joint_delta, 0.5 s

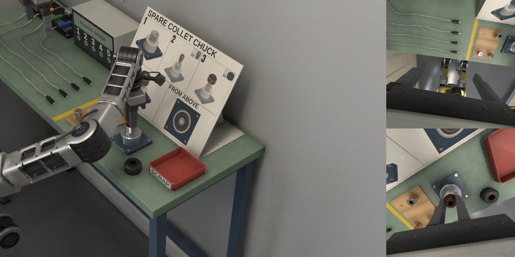R joints 123 34 -105 77 -65 100 -128, 490 -198 81, 0 0 -100, -18 -98 0, 23. L joints 160 14 -132 66 -25 109 -144, 382 129 266, 0 0 -100, 0 -100 0, 110. Torso joints 220. Base. Camera -258 -1436 1221, 48 61 -63, 81 -59 5

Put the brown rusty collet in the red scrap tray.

R527489517415501568442477 L500499500499500500500500 B500500500
